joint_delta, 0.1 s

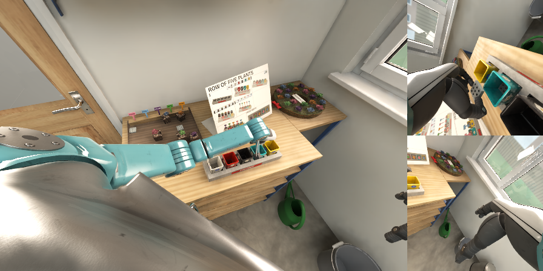R joints 25 50 -16 144 35 -113 61, 370 -291 293, 0 0 -100, 95 -31 0, 96, tips 15 -12 123, 21 106 124, 4 106 125. L joints 38 0 -41 67 4 -57 -9, 579 38 93, 27 30 -91, -74 67 0, 19, tips 17 -23 107, 17 -70 107, 6 -44 67. Torso joints 465. Base. Head 32 52. Camera 90 40 655, 53 33 -78, 53 -85 0

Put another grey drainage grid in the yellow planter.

R498500499500498502500500t500500500i500500500 L581440434343511564562485t500496499i500503499m500499498 T501 B500500500 E500500
